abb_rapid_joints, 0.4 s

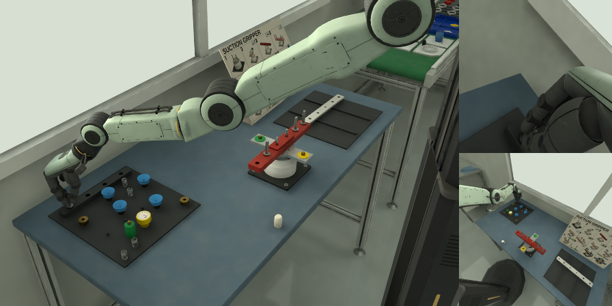R joints -1 49 29 -2 -42 2, 863 34 62, 0 0 -100, 100 0 0, 0, tips 20 45 149, 31 62 150, 8 64 151, -13 49 74. Torso joints 737. Base. Camera 202 921 916, 18 -80 -57, -98 -21 -1
MoveAbsJ [-1.4,49.3,29.5,-1.6,-41.8,2.4], vmax, fine, tool0;
g_MoveTo 0.0;
Set_thumb [19.8,45.5,148.9];
Set_index [30.9,62.5,150.2];
Set_middle [8.4,64.1,150.7];
Set_ring [-13.4,49.3,74.3];
Set_torso [736.9];
Set_base [0.0,0.0,0.0];

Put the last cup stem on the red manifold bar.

MoveAbsJ [-1.1,44.7,44.2,-1.1,-51.8,1.7], vmax, fine, tool0;
g_MoveTo 0.2;
Set_thumb [19.9,50.4,147.6];
Set_index [30.1,59.6,149.2];
Set_middle [8.2,60.8,149.3];
Set_ring [-13.3,49.3,74.2];
